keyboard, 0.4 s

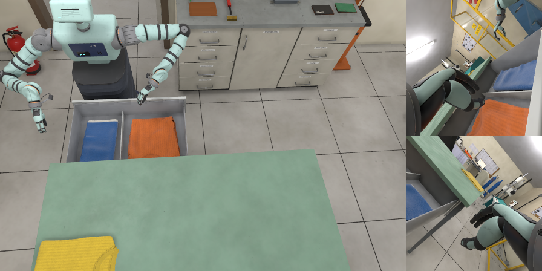R -773 1418 817, 5 97 -25, 19 -26 -95, 37, tips 13 15 105, 18 64 106, 3 64 106. L -277 1440 1023, -29 84 -45, 46 54 70, 20, tips 13 -25 104, 18 -57 105, 4 -58 105. Base. Camera 2289, 5 87 49, 100 -6 0

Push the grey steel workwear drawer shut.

R> x1 L> d9 f6 w52 k8 q3 j5 x7 thumb 0 -3 0 index 0 4 0 middle 0 4 0
